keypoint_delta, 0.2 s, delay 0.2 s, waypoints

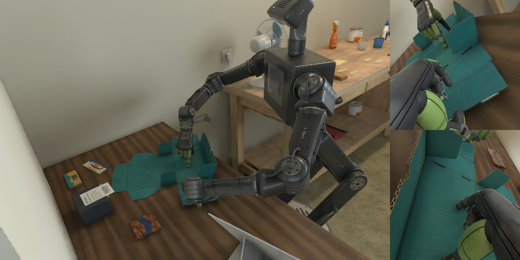R -97 764 1080, -1 100 -1, -16 -1 -99, 68, tips 15 -11 123, 16 101 125, 6 44 74, -10 40 66, -21 39 60. L -63 755 806, -3 98 21, 16 21 -96, 27, tips 16 -18 106, 16 -76 107, 6 -43 75, -10 -40 66, -22 -39 59. Base. Camera 778, -5 49 87, 100 10 0

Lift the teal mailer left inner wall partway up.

R502521501502497495506503524t501505501i501490502m500500501r500500500l500500500 L496504519499499505500500496t499500500i500500500m500500500r500500500l501500500 B499500500
